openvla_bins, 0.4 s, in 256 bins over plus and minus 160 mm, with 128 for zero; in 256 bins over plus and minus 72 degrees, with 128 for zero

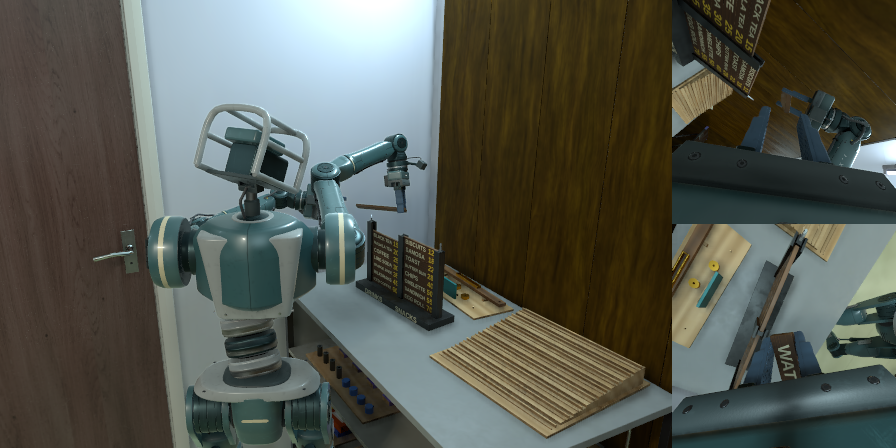R 211 -47 1912, 10 99 2, -32 5 -95, 28. L 20 -60 1958, 99 13 -4, 14 -98 12, 36. Base. Camera 918, -1 -95 -32

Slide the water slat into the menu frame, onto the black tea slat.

128 128 128 128 128 128 0 162 129 127 118 127 132 84 128 128 128
